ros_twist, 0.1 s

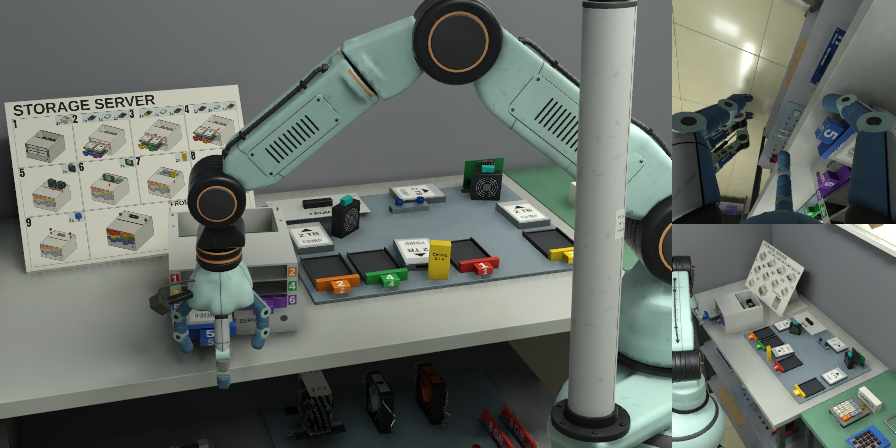R 333 463 61, 4 -2 -100, 89 -46 5, 96, tips 0 -56 146, 49 28 147, -49 28 147. Base. Camera -618 955 763, 74 -53 -43, -57 -82 2

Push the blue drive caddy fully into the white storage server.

twist: {linear: {x: -0.050, y: -0.100, z: -0.007}, angular: {x: 0.02, y: -0.03, z: -0.35}}
gripper: {position: 0.096}
thumb: {thumb_x: 0.000, thumb_y: 0.000, thumb_z: 0.000}
index: {index_x: 0.000, index_y: 0.000, index_z: 0.000}
middle: {middle_x: 0.000, middle_y: 0.000, middle_z: 0.000}
cmd_vel: {linear: {x: 0.000, y: 0.000}, angular: {z: 0.00}}
